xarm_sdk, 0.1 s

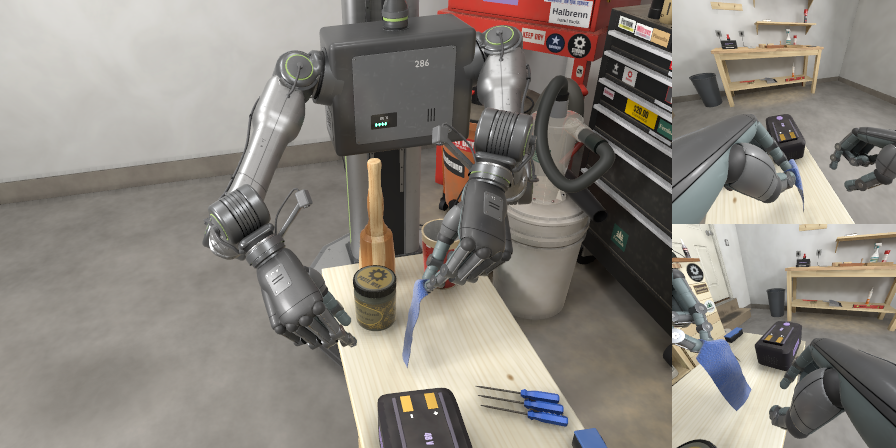R 788 -272 98, 0 57 -82, 100 0 0, 15, tips 18 32 148, 18 79 150, 8 52 88, -12 48 79, -25 46 71. L 796 -135 178, -4 -54 -84, -100 6 0, 0, tips 19 -47 147, 19 -64 149, 8 -54 75, -12 -51 67, -26 -49 61. Camera 1426 -353 714, -83 10 -55, 16 98 -6
right.set_servo_cartesian([788.4, -272.5, 97.6, -179.8, -35.0, 90.0])
right.set_gripper_position(115)
right.move_thumb(17.8, 32.3, 147.9)
right.move_index(17.9, 79.3, 149.5)
right.move_middle(7.6, 51.7, 88.2)
right.move_ring(-11.8, 47.7, 78.9)
right.move_little(-24.9, 46.4, 71.0)
left.set_servo_cartesian([796.2, -135.4, 177.6, 179.7, -32.9, -93.3])
left.set_gripper_position(0)
left.move_thumb(18.6, -46.6, 147.4)
left.move_index(19.4, -64.3, 148.7)
left.move_middle(7.5, -53.5, 74.9)
left.move_ring(-12.5, -51.4, 66.8)
left.move_little(-26.3, -49.5, 60.6)

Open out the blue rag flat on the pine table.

right.set_servo_cartesian([788.5, -272.9, 97.3, -179.8, -35.0, 90.0])
right.move_thumb(17.2, 32.0, 148.1)
right.move_index(17.6, 79.6, 149.2)
right.move_middle(7.4, 51.6, 89.0)
right.move_ring(-11.9, 47.6, 79.4)
right.move_little(-24.5, 46.5, 71.0)
left.set_servo_cartesian([799.6, -160.7, 176.7, 179.8, -34.8, -94.1])
left.move_thumb(19.6, -59.6, 143.4)
left.move_index(21.4, -52.3, 144.7)
left.move_middle(7.5, -53.5, 74.6)
left.move_ring(-12.7, -51.5, 66.3)
left.move_little(-25.4, -48.9, 61.4)
